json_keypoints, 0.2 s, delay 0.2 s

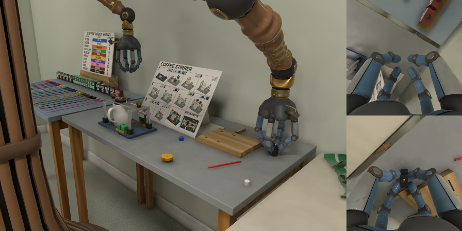R 629 -579 37, 0 0 -100, -14 99 0, 29, tips 0 -26 178, 23 1 178, 2 23 178, -24 -2 178. L 637 310 208, 0 1 -100, 28 96 1, 32, tips 0 26 179, 25 0 179, 0 -26 179, -25 0 178. Base. Camera -281 -1000 452, 66 68 -31, 72 -69 1
{"right": {"points": [629.6, -578.8, 156.7, 632.8, -603.2, 36.7, 626.1, -554.7, 36.7], "thumb": [0.0, -25.7, 177.6], "index": [23.3, 1.2, 178.1], "middle": [1.6, 22.8, 178.0], "ring": [-23.8, -1.7, 178.5]}, "left": {"points": [637.6, 308.7, 327.7, 644.4, 334.6, 207.9, 629.7, 284.9, 207.6], "thumb": [0.0, 25.6, 178.8], "index": [25.2, -0.2, 178.7], "middle": [0.1, -25.7, 178.7], "ring": [-25.4, -0.2, 178.4]}, "base": [0.0, 0.0, 0.000]}

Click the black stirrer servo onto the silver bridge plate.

{"right": {"points": [628.7, -576.7, 175.6, 630.7, -593.9, 55.6, 626.2, -559.7, 55.6], "thumb": [0.0, -21.8, 175.7], "index": [16.3, -1.8, 175.1], "middle": [-0.8, 15.8, 175.2], "ring": [-15.9, 1.3, 174.5]}, "left": {"points": [637.6, 309.0, 327.7, 644.4, 334.7, 207.9, 629.7, 284.9, 207.6], "thumb": [0.0, 25.7, 179.2], "index": [25.6, -0.3, 178.8], "middle": [0.1, -26.1, 178.9], "ring": [-25.7, -0.2, 178.6]}, "base": [0.2, 0.0, 0.000]}
